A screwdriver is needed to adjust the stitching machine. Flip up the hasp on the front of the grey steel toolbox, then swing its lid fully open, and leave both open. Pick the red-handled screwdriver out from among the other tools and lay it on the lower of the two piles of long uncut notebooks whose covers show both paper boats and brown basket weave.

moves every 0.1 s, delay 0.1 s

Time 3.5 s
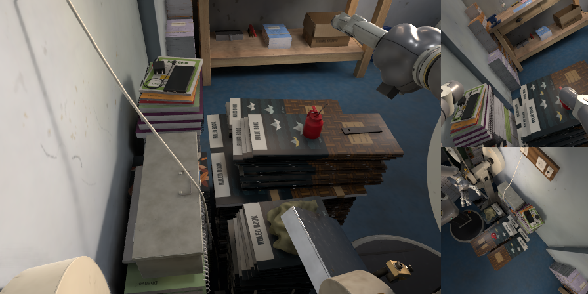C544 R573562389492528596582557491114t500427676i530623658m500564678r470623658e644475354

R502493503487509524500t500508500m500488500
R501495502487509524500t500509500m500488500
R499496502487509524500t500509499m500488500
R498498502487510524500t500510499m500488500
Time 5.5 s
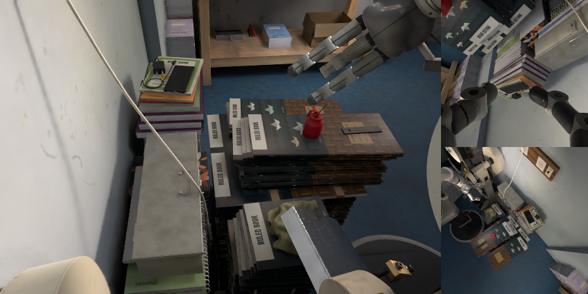C544 R558572384459581541425495434037t500468676i530624658m500528678r470624658e674470355

R486512490479514515500
R486512490479514515500
R485511491479514514500
R484512491478513513500
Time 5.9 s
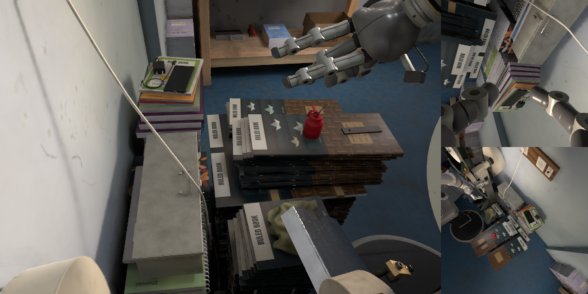C544 R551576380447581527418459460036t500469676i530625656m500528678r470625656e672470356

R484512491478514513500
R484512493478514513500
R483513494478514513500
R483514495479514512500
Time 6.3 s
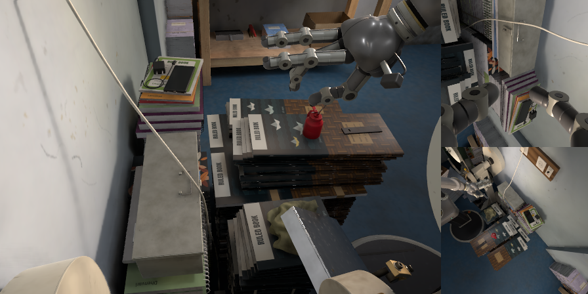C544 R543581376436576513423436497036t500469676i530625656m500528678r470625656e667470358

R484515496480513510500
R484516497480513510500
R482519499478513511500
R480522501477514511500e462509513
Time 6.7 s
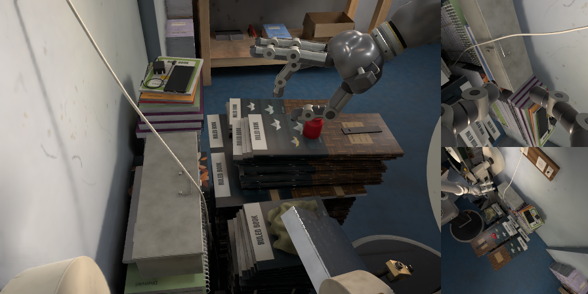C544 R535587375426567506438429534036t500469676i530625656m500528678r470625656e657472361

R479526502477513511500
R479529503478512510500
R478533506478511509500
R478536505479510509500
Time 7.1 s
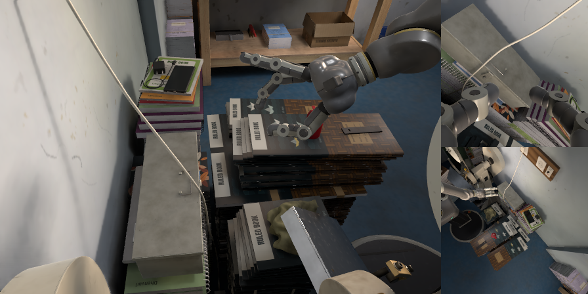C544 R526597376417556501460439569036t500469676i530625656m500528678r470625656e639477369

R479538504480508509500
R480538504482506508500
R482539504483505508500e457544535
R483539503483504508500e462548536
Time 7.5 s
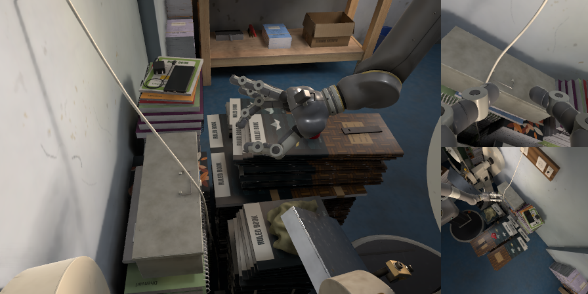C544 R517611378411546498476458587036t500469676i530625656m500528678r470625656e618491383

R485540503483503507500e468552538
R487538504485502507500e474553538
R489535503487501507500e480551535
R491532502488501507500e484551530
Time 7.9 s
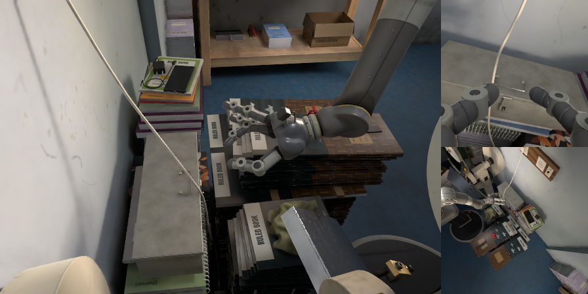C544 R508629380406533493486482597036t500469676i530625656m500528678r470625656e604513399

R493528504489501506500e489545525
R496523503491500505500
R498516502494500504500
R499511502497501502500
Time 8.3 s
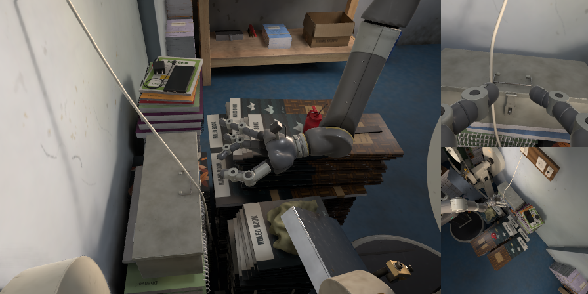C544 R505640382403524490489496599036t500469676i530625656m500528678r470625656e599532410

hold
hold
hold
hold
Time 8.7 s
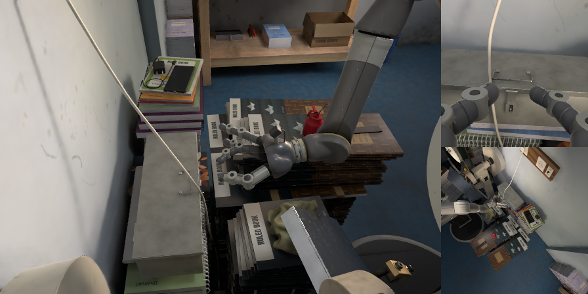C544 R505643382403521490490500599036t500469676i530625656m500528678r470625656e598537412

R500502499
R500507499e500507500
R500514500e500515500
R500520501e500521501
R500523500e499524501
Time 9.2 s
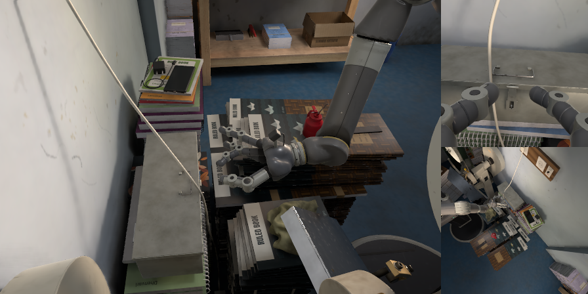C544 R505647382403521490490499599036t500469676i530625656m500528678r470625656e598540412

R501523500e499523501
R501520500e500520500
R500518500e500519500
R500517500499500500500e500517500
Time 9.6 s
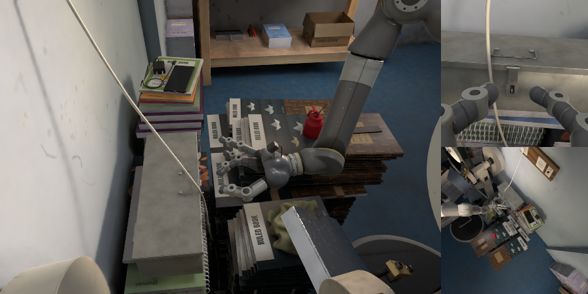C544 R505657382403521490489499599036t500469676i530625656m500528678r470625656e598550413

R500517500e500517500
R501516500e500517499
R500512500e502512498
hold
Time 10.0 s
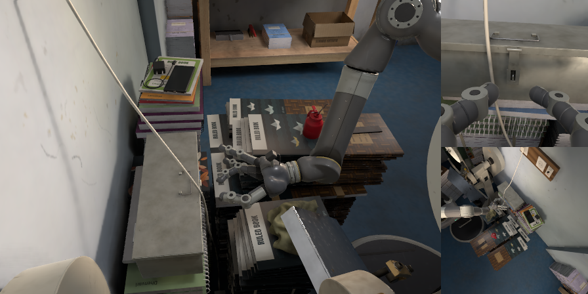C544 R505665382403521490489500599036t500469676i530625656m500528678r470625656e598558413

hold
hold
hold
hold
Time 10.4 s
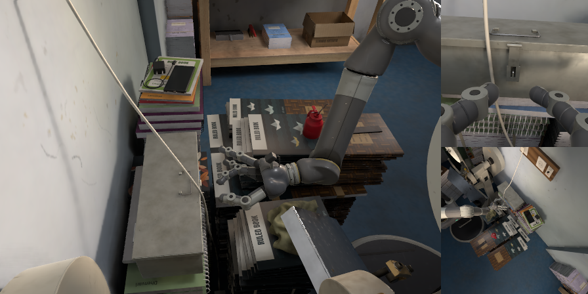C544 R504666382403521490489500599036t500469676i530625656m500528678r470625656e598559412

R493503501501500499500
R485507501501501497500
R482509501500501496500
R482507502500501496500
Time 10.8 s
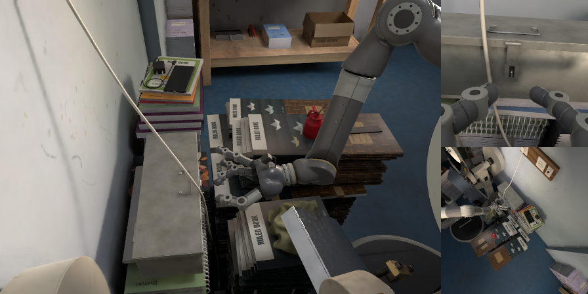C544 R501668382403523490490500599036t500469676i530625656m500528678r470625656e597560411

R486504500
R490502498501500498500
R493502497
R494500496e495500492
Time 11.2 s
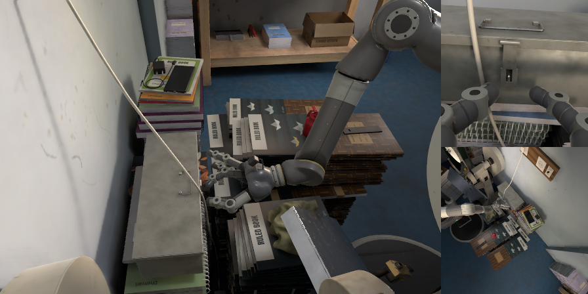C544 R495670383404527491490500600036t500469676i530625656m500528678r470625656e595560408

R494500495
R494500495
R496500497
hold
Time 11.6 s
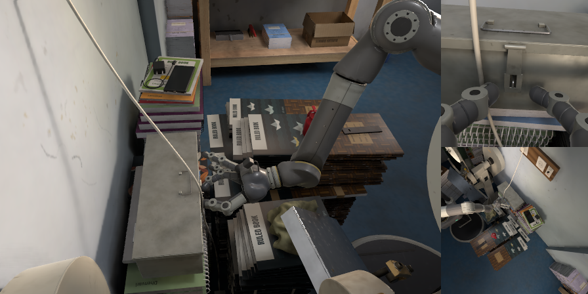C544 R492670381404527491490499600036t500469676i530625656m500528678r470625656e593561405

hold
Rt500503500m500496500
Rt500504500
Rt500504500m500496500
Rt500504500m500496500
